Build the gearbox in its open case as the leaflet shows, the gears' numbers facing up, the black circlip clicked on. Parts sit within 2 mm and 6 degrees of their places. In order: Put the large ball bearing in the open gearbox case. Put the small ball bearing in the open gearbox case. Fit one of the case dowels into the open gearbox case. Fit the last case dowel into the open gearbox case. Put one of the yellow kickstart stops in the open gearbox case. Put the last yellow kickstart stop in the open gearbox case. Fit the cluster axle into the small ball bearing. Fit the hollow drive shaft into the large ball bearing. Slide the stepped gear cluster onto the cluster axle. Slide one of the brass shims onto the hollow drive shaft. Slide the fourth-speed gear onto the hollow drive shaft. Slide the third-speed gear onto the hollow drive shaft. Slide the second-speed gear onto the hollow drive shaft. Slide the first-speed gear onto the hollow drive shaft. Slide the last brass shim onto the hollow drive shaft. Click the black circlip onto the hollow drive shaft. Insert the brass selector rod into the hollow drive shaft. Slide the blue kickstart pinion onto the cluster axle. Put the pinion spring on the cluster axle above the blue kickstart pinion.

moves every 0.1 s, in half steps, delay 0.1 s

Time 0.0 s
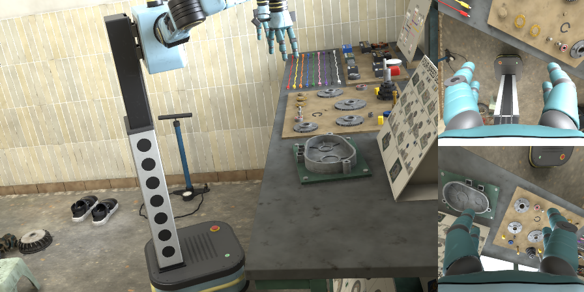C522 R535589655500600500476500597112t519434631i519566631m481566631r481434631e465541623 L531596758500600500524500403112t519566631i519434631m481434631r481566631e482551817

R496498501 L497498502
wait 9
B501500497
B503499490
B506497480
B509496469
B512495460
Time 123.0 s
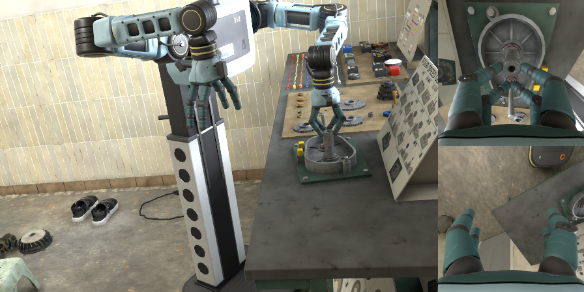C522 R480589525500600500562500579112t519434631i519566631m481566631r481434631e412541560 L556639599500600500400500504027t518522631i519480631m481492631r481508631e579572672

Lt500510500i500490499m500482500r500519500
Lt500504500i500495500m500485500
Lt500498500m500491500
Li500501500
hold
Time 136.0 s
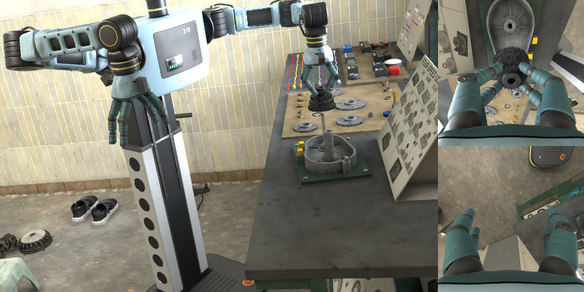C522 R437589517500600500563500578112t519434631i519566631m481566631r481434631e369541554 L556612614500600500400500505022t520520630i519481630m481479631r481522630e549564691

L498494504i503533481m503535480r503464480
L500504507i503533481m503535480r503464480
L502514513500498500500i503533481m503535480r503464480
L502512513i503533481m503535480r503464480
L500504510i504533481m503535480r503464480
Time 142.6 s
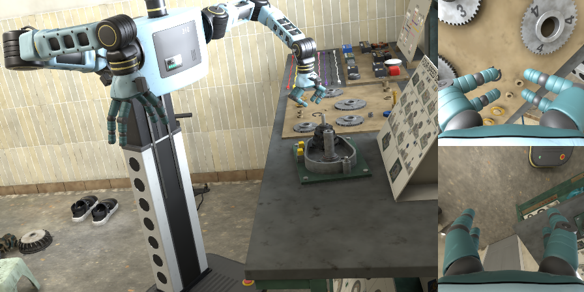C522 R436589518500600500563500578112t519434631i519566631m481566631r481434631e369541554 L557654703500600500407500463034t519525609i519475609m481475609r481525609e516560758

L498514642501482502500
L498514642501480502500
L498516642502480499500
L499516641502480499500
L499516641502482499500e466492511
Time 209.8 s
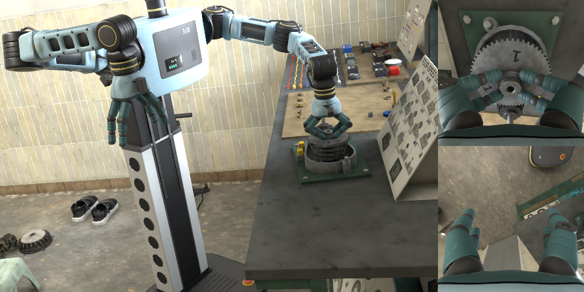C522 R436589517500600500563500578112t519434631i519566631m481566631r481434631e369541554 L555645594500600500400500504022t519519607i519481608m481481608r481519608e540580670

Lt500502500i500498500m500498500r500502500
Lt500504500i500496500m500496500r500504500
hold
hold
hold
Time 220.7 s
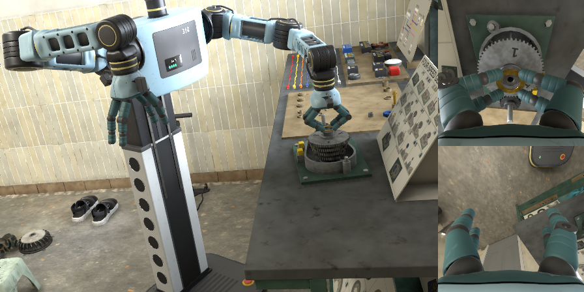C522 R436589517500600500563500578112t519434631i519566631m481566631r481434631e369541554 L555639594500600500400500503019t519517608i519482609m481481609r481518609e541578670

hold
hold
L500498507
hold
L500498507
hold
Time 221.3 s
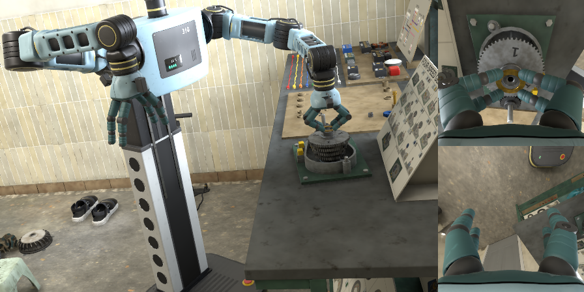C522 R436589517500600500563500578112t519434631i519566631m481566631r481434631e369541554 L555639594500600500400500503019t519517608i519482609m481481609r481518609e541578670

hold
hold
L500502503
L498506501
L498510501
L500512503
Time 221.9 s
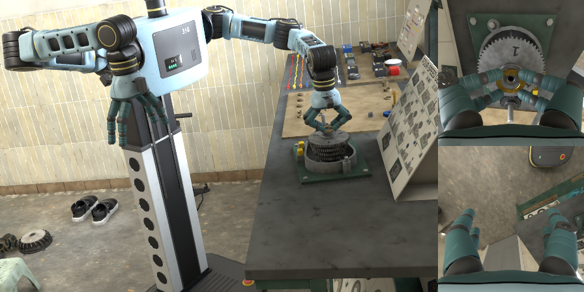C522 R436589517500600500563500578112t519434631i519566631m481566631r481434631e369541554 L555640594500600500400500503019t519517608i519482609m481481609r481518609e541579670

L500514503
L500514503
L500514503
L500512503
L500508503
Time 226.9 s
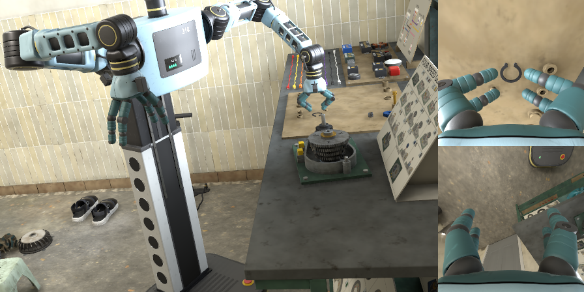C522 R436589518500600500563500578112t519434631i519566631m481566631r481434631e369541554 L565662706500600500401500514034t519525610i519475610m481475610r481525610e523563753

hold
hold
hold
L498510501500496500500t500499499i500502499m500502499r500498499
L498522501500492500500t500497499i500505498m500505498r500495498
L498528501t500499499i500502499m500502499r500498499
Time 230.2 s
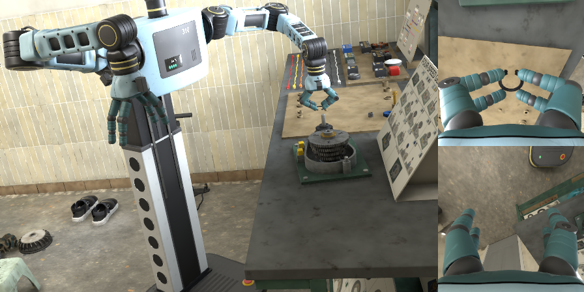C522 R436589518500600500563500578112t519434631i519566631m481566631r481434631e369541554 L561645660500600501400500508016t519516608i519484608m481485608r481515608e540574732

L486448362499498498500
L486448362
L486448362500498500500
L486448362
L487446364497498500500
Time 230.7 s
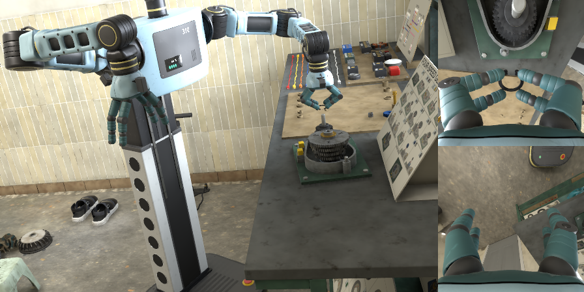C522 R436589517500600500563500578112t519434631i519566631m481566631r481434631e369541554 L559635632500600501400500506016t519516609i519484608m481485608r481515608e547576707

L486448365497498500500
L486450365
L486452362499498498500
L487482374
L488530398499498498500
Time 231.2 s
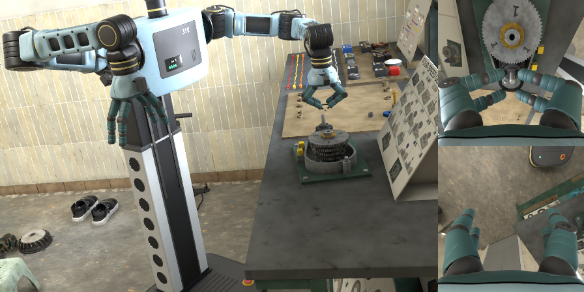C522 R436589517500600500563500578112t519434631i519566631m481566631r481434631e369541554 L556625603499600501400499505016t519516609i519484608m481485608r481515608e545574679

L494568432
L497582467
L500566490
L501542502
hold
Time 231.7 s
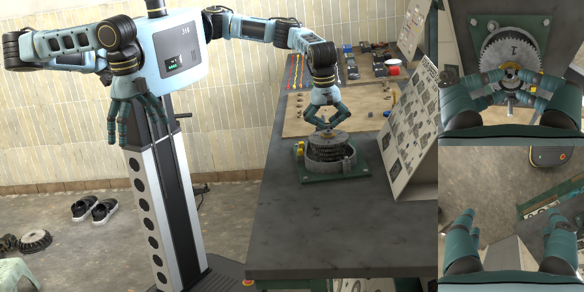C522 R436589517500600500563500578112t519434631i519566631m481566631r481434631e369541554 L555638594499600501400499504016t519516609i519484608m481485608r481515608e541578669

hold
hold
L500500503499500498500
hold
hold
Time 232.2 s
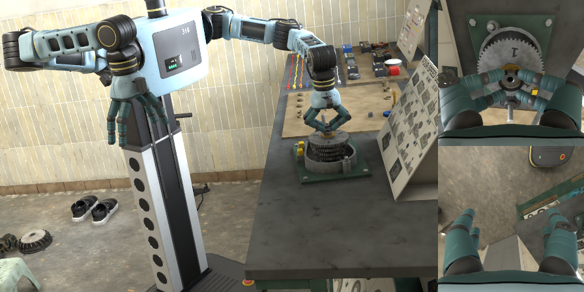C522 R436589517500600500563500578112t519434631i519566631m481566631r481434631e369541554 L555639594500600500400500504016t519516609i519484608m481485608r481515608e541579669

L501502504
L501508504
L501510504
L500512503
L500514503
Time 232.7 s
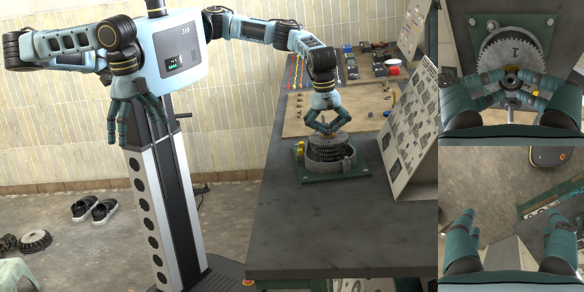C522 R436589517500600500563500578112t519434631i519566631m481566631r481434631e369541554 L555640594500600500400500504016t519516609i519484608m481485608r481515608e540579669

L500518503
L500520503
L500526503
L500522500i500507496m500505498r500495498
L500522503t500495497i500508496r500494498
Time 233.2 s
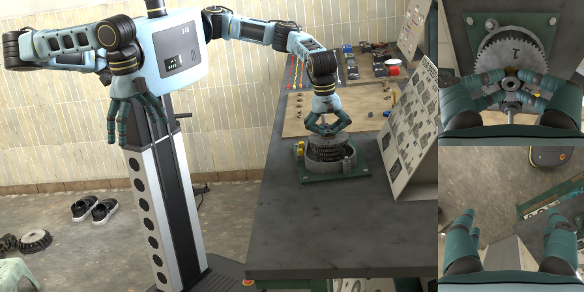C522 R436589518500600500563500578112t519434631i519566631m481566631r481434631e369541554 L555643594501600500400501504017t519517608i519484608m481485607r481515607e540580669

L498522501i500508495m500506497
Li500508497r500493497
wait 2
L500512500
L500502500
L500496500
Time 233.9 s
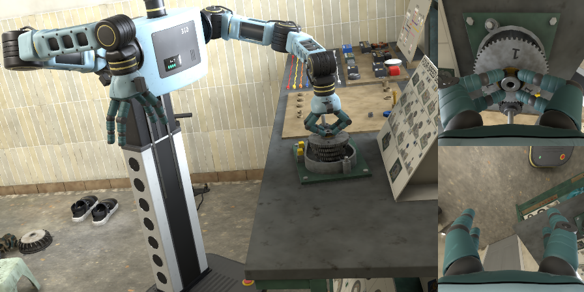C522 R436589518500600500563500578112t519434631i519566631m481566631r481434631e369541554 L555643594501600500400501504017t519516607i519483608m481484607r481515607e540580669

L500492500
L498490501
hold
hold
hold
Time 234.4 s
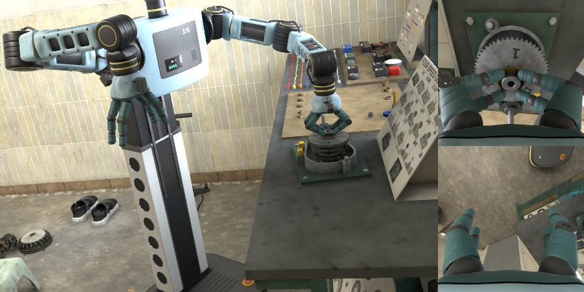C522 R436589517500600500563500578112t519434631i519566631m481566631r481434631e369541554 L555643594500600500400500504017t519517609i519484609m481485609r481515609e540580670

Lt500496497i500506496m500505496r500495496
Lt500499499i500502499m500502499r500498499
Lt500501500i500499500m500499500r500501500
Lt500504500i500497500m500497500r500504500
Lt500506500i500494500m500494500r500506500
Li500494500m500493500r500507500
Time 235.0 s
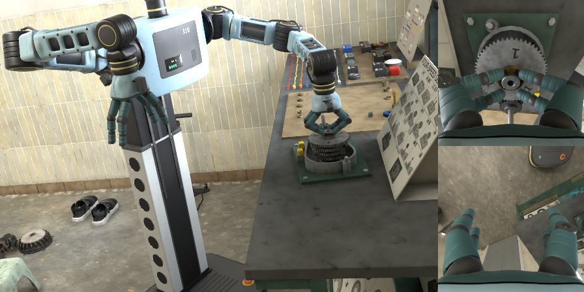C522 R436589517500600500563500578112t519434631i519566631m481566631r481434631e369541554 L555642594500600500400500504023t519520609i519481609m481482609r481518609e540580669

hold
hold
L501496504r500501500
L500476503
L500454503
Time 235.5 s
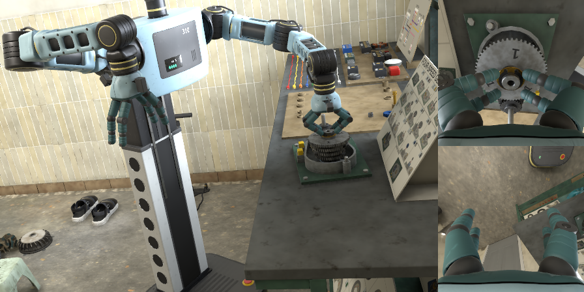C522 R436589517500600500563500578112t519434631i519566631m481566631r481434631e369541554 L555641594500600500400500504029t519523609i519477609m481477609r481523609e540579669

L500440503
L500442503
L501458504
hold
L498490504
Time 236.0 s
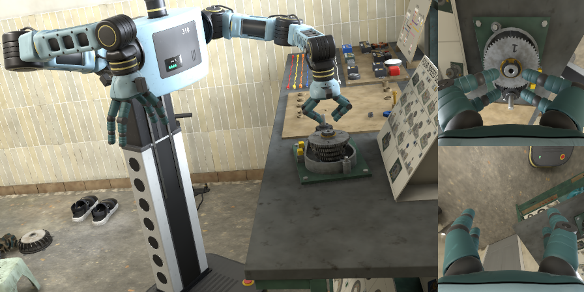C522 R436589517500600500563500578112t519434631i519566631m481566631r481434631e369541554 L555631594500600500400500504029t519523609i519477609m481477609r481523609e542575670

hold
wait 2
L500500503
Lt500501501i500500501
Lt500505507i500495507m500495507r500505507
Lt500518518i500482518m500482518r500518518
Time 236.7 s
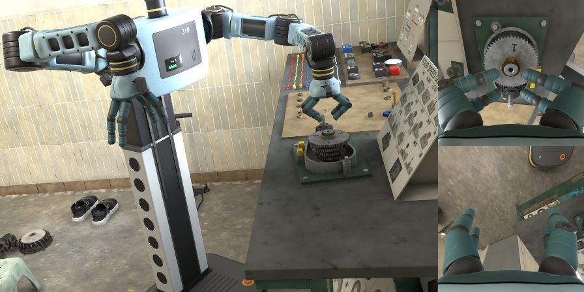C522 R436589517500600500563500578112t519434631i519566631m481566631r481434631e369541554 L555631594500600500400500504032t519524611i519476611m481476610r481524610e542575670

Lt500531521i500467521m500467521r500533521
Lt500534514i500467515m500467515r500533515
Lt500522505i500473506m500473506r500527506
Lt500511501
Lt500505500
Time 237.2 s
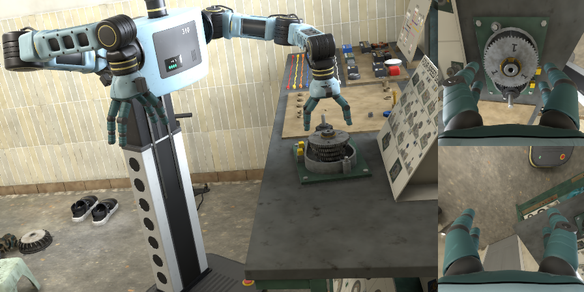C522 R436589517500600500563500578112t519434631i519566631m481566631r481434631e369541554 L555631594500600500400500504111t519563632i519436632m481436631r481564631e542575670

hold
B501501500
B506507500
B514519500
B523531501
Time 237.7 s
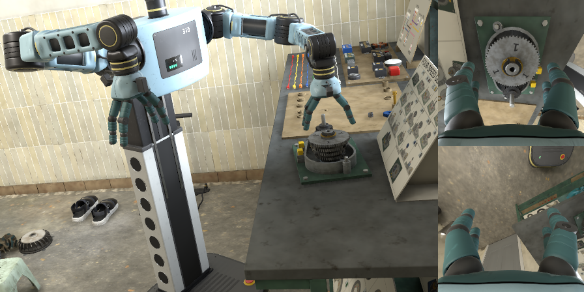C522 R439590518501600501563499578112t519434631i519566631m481566631r481434631e373541555 L558630595501600500400501504112t519566632i519434631m481434631r481566631e546575671

B529539501
B532542501
B530539501
B524531501
B515520500
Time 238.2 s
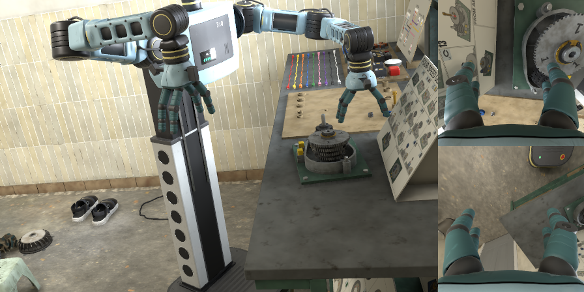C522 R468589525499600500563500578112t519434631i519566631m481566631r481434631e398541561 L586632602500600500400500504112t519566632i519434631m481434631r481566631e571575678

hold
hold
hold
hold
hold
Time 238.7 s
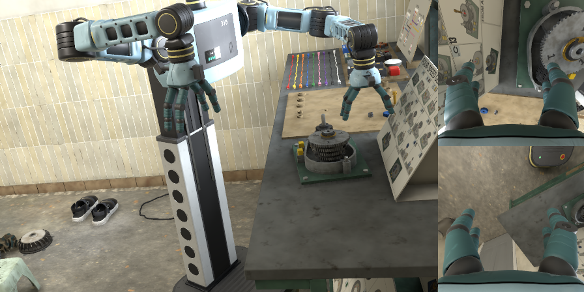C522 R467589525501600500563499578112t519434631i519566631m481566631r481434631e400541561 L586631602501600500400501504112t519566632i519434631m481434631r481566631e573575678

hold
hold
hold
hold
hold
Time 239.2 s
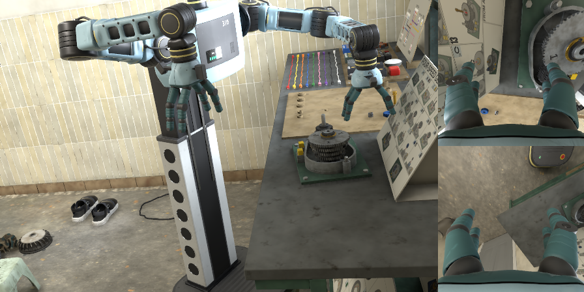C522 R468589525500600500563500578112t519434631i519566631m481566631r481434631e401541561 L587631602500600500400500504112t519566632i519434631m481434631r481566631e573575678

hold
hold
hold
L502500529t500492500i500509500m500509500r500491500
L505502556498498501500t500488500i500512500m500512500r500488500
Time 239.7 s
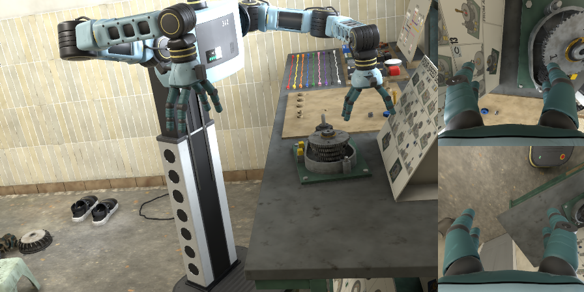C522 R468589525500600500563500578112t519434631i519566631m481566631r481434631e401541561 L587631603500600500400500504112t519564632i519436632m481435631r481565632e573575679

L512504592t500490499m500511499r500489499
L519506614498496501500t500491499i500510499m500510499r500490499
L525506629500496500500t500490500i500510500m500511500r500489500
L529506634501494502500t500488500i500511500m500512500r500488500
L534506635t500488500i500511500m500512500r500488500
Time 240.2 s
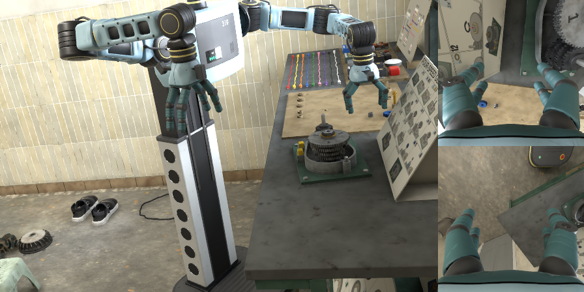C522 R468589525500600500563500578112t519434631i519566631m481566631r481434631e401541561 L591632625501600499400501502077t519546631i519453632m481453631r481547631e579576701

L539508634501494502500t500489500i500510500m500512500r500488500
L543508633503494500500t500489500i500511500m500512500r500488500
L548508632t500488500i500511500m500512500r500488500
L552508628501496502500t500488500i500511500m500512500r500488500
L558508626501496502500t500495500i500512500m500511500r500489500
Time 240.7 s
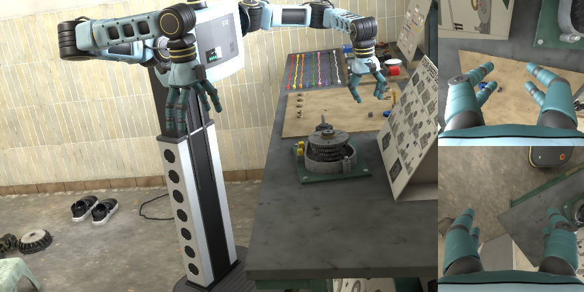C522 R468589525500600500563500578112t519434631i519566631m481566631r481434631e401541561 L600634651500600499400500498043t519528631i519468632m481471631r481529631e577575725

L563508623501494502500t500494500i500506500m500505500r500495500
L568508619503494500500i500506500m500505500r500495500
L573508616502494499500t500496499i500505499m500504499r500496499
L576508613t500494498i500511497m500510497r500490497
L580506612500494500500t500499500i500502500m500501500r500499500
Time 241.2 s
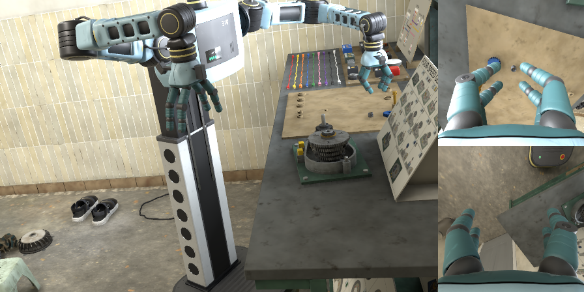C522 R468589525500600500563500578112t519434631i519566631m481566631r481434631e401541561 L615636675500600500400500494025t519520631i519479631m481480630r481520630e572572739

L584506607t500501501
L585514601502494499500i500497501
L581522594
L563534570
L544538547
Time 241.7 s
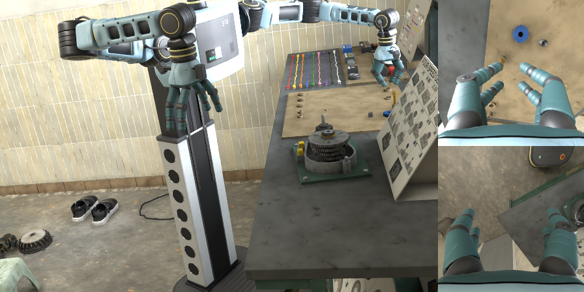C522 R468589526500600500563500578112t519434631i519566631m481566631r481434631e401541561 L632639695499600499400499491026t519521631i519478631m481479631r481521631e571572740

L521530524
L507518510
hold
hold
hold
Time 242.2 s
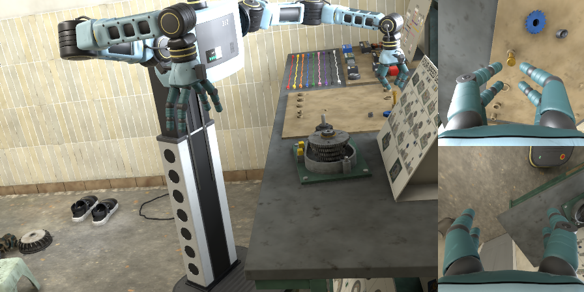C522 R468589526500600500563500578112t519434631i519566631m481566631r481434631e401541561 L635644698500600500400500491027t519521631i519478631m481479631r481521631e572574739

L498510501500498500500
L498522501
L498528501
L498528501
L497520500
L497514500
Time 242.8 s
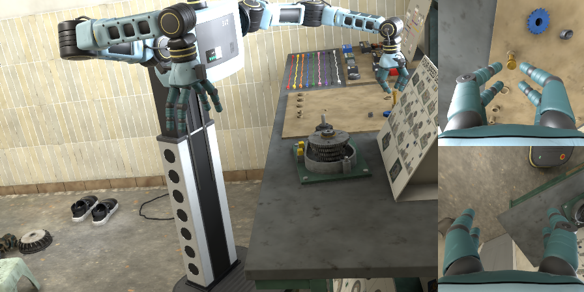C522 R468589525500600500563500578112t519434631i519566631m481566631r481434631e401541561 L635648698500600500400500490027t519521631i519478631m481479631r481521631e572575738

hold
hold
hold
hold
Lt500494500i500505500m500505500r500495500
hold
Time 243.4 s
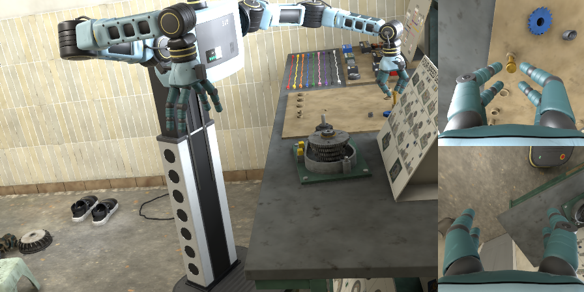C522 R468589526500600500563500578112t519434631i519566631m481566631r481434631e401541561 L635650698500600500400500490025t519520632i519479631m481480631r481520631e572575738

Lt500494500i500505500m500505500r500495500
Lt500494500i500505500m500505500r500495500
Lt500494500i500505500m500505500r500495500
Li500503500m500505500r500495500
Lt500500499i500501499m500505500r500495500
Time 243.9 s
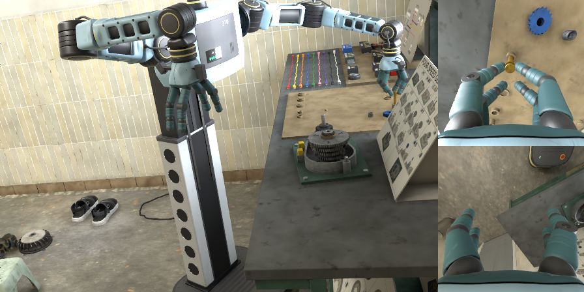C522 R468589526500600500563500578112t519434631i519566631m481566631r481434631e401541561 L635649698500600500400500490012t519512632i519484632m481488631r481512631e572575738

Lm500505500r500495500
Lm500505500r500495500
Lm500505500r500495500
Lt500497499i500504499m500502499r500498499
Lt500493498i500510497m500507496r500493496
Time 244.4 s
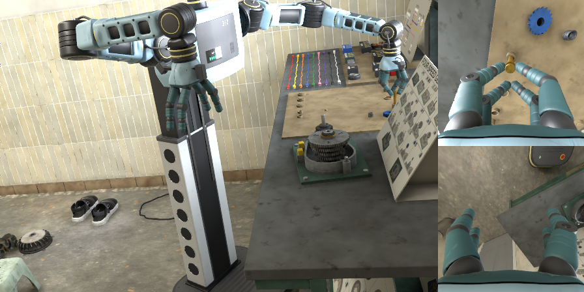C522 R468589526500600500563500578112t519434631i519566631m481566631r481434631e401541561 L635650698500600500400500490013t519513631i519484631m481493631r481507631e572575738

Lt500489496i500516494m500513493r500487493
Lt500489495i500517493m500514492r500486492
L498484501m500514493r500486493
L497458500
L489430488499500498500t500490496
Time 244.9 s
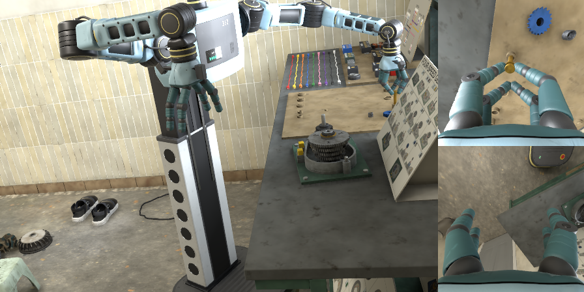C522 R468589526500600500563500578112t519434631i519566631m481566631r481434631e401541561 L635647698500600500400500490010t519511630i519485631m481495630r481506630e572575738

L470410467
L449412443500502500500
L433432418e501480502
L421454402501504502500
L413470393500504503500
